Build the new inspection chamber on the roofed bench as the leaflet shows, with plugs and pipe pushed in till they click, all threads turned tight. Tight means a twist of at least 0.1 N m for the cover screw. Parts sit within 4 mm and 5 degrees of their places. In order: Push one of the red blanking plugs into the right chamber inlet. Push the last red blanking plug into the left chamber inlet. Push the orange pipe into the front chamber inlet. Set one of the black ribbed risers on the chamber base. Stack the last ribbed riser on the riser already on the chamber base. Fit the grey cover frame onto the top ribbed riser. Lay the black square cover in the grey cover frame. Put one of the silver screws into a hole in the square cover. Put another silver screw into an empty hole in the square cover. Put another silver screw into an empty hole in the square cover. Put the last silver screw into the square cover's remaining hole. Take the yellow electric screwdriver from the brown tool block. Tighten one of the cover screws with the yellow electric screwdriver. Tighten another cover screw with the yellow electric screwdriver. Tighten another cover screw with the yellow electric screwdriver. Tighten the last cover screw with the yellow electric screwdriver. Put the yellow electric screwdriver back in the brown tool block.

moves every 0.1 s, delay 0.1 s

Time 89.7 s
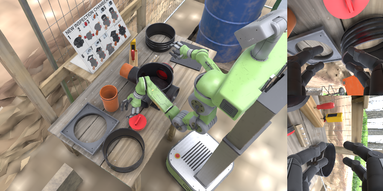C556 R552797543429535562477406527032t518476647i518524647m482524647r482477646e642790445 L475821426455584470555500417046t518531646i518469646m482469646r482531646e556784391

L515515503
L522525504500499500500
L526529505
L529531506500499500500
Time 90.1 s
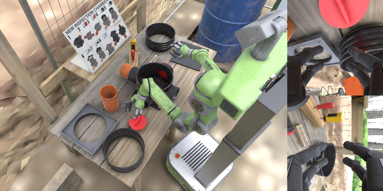C556 R552797543429535562477406527032t518476647i518524647m482524647r482477646e642790444 L481829428455584469556500417046t518531646i518469646m482469646r482531646e559785389

L527528506
L521523504500499500500
L515516502
L507507501
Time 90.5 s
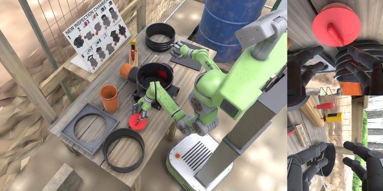C556 R552797543429535562477406527032t518476647i518524647m482524647r482477646e642790445 L491839430455583468557500418046t518531646i518469646m482469646r482531646e563787386

L503502500
hold
hold
L497507497
L495515495
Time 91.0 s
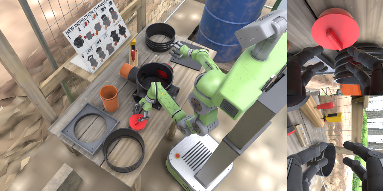C556 R552797543429535562477406527032t518476647i518524647m482524647r482477646e642790445 L492841430455584469557500418046t518531646i518469646m482469646r482531646e564787386

L494519494
L493519495
L494518495
L495514496
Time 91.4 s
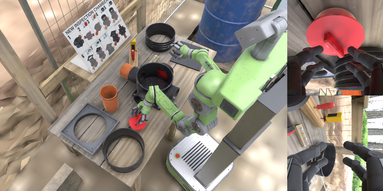C556 R552797543429535562477406527032t518476647i518524647m482524647r482477646e642790445 L489849428455584468557500418046t518531646i518469646m482469646r482531646e563788386

L498508497
hold
hold
Lt500498500i500502500m500502500r500498500
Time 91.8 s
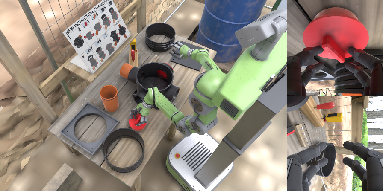C556 R552797543429535562477406527032t518476647i518524647m482524647r482477646e642790445 L488852427455584469557500418046t518531646i518469646m482469646r482531646e563788386

Lt500492500i500508500m500508500r500492500
Lt500488500i500511500m500511500r500489500
Lt500488500i500511500m500511500r500489500
Lt500488500i500511500m500511500r500488500
